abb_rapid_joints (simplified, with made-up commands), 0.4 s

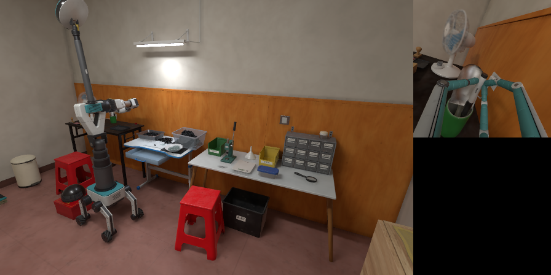R joints 80 78 -95 59 -83 -15 -85, 763 -754 390, 94 -33 -9, -34 -94 -7, 9, tips 0 -15 199, 6 7 197, -2 8 197. Torso joints 258. Base. Camera -1718 1040 933, 48 -82 -32, -86 -50 1
MoveAbsJ [79.8,77.9,-95.1,59.5,-82.6,-15.4,-85.4], v10, fine, tool0;
g_MoveTo 9.1;
Set_thumb [0.0,-15.0,198.5];
Set_index [5.8,7.5,196.8];
Set_middle [-2.4,8.0,197.1];
Set_torso [258.1];
Set_base [0.0,0.0,0.0];

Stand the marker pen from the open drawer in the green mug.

MoveAbsJ [77.4,74.4,-97.4,53.6,-88.7,-19.1,-76.5], v100, fine, tool0;
g_MoveTo 7.0;
Set_thumb [0.0,4.5,191.4];
Set_index [-9.4,-5.7,188.7];
Set_middle [12.4,-7.2,188.5];
Set_base [0.0,0.1,0.0];
